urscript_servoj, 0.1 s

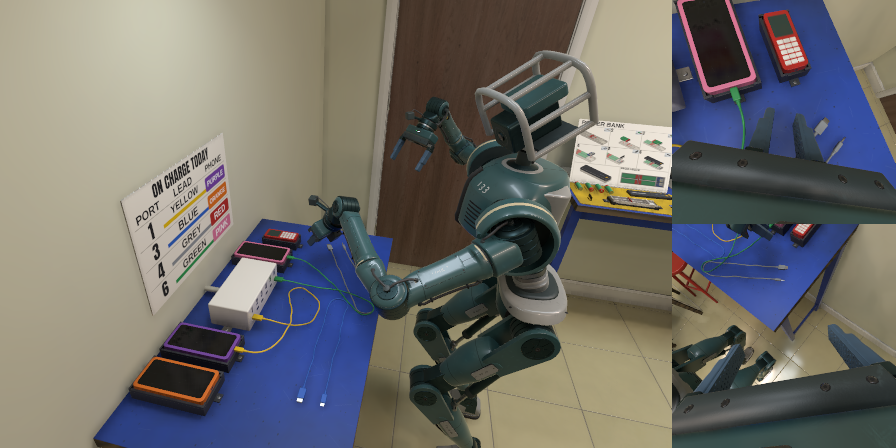R joints 38 70 4 134 -74 98 6, 338 -254 259, 37 44 -82, 77 -64 0, 110. L joints 62 26 -60 96 -132 75 29, 576 45 80, 51 -30 -81, -50 -86 1, 26. Torso joints 318. Base. Camera 289 1052 782, 18 -83 -52, -97 -24 4
servoj([0.6698, 1.2183, 0.0693, 2.3312, -1.2841, 1.7017, 0.1026]) # right
rq_move(0) # right
servoj([1.0785, 0.4475, -1.0509, 1.6673, -2.2956, 1.3141, 0.5022]) # left
rq_move(195) # left
set_torso([0.318])
set_base([0.000, 0.000, 0.0000])

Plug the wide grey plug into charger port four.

servoj([1.0729, 0.4530, -1.0557, 1.6698, -2.2050, 1.2636, 0.3446]) # left
